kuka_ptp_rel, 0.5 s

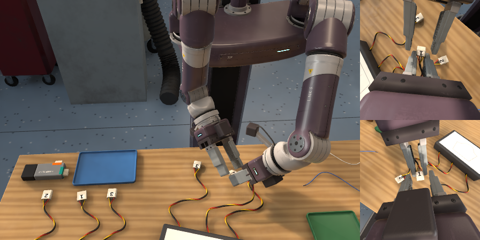R joints 12 16 84 91 -26 -67 -24, 417 -172 59, 81 24 -54, 44 -86 27, 46. L joints -29 67 20 47 -141 -60 -153, 446 -159 49, -35 -43 -84, -43 87 -26, 20. Torso joints 787. Camera 869 -406 707, -70 16 -69, 22 98 -1

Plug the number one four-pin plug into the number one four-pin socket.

R: PTP_REL {A1 13.31, A2 -3.49, A3 -3.01, A4 5.41, A5 -10.50, A6 4.02, A7 0.49}
L: PTP_REL {A1 0.01, A2 0.14, A3 -0.09, A4 -0.12, A5 -0.04, A6 -0.08, A7 0.07}
L: GRIP(0.0)
